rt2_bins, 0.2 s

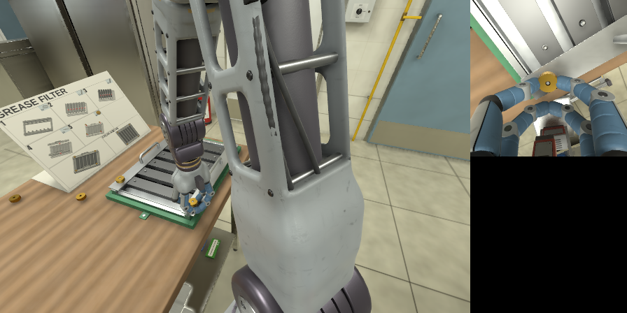R 620 -87 57, 0 0 -100, -15 -99 0, 18, tips 17 -17 146, 18 17 146, -18 5 142, -18 -5 142. Base. Camera 277 126 535, 53 -58 -62, -74 -67 0

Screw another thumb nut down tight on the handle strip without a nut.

0 129 132 128 128 128 78 249 128 128 128 128 128 128 128 128 128 128 128 128 128 128 128
